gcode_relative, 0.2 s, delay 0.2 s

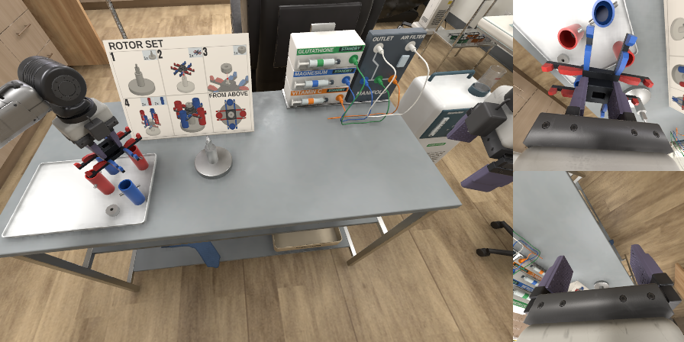R 454 -363 291, 1 1 -100, -96 27 -1, 94. L 602 354 169, 0 0 -100, 82 -57 -1, 33. Base. Camera 232 -2 586, 57 -1 -82, -2 -100 0

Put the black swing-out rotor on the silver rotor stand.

T2 G91 G1 X13.0 Y-44.8 Z9.1 A0.0 B0.0 C0.8 S25.7
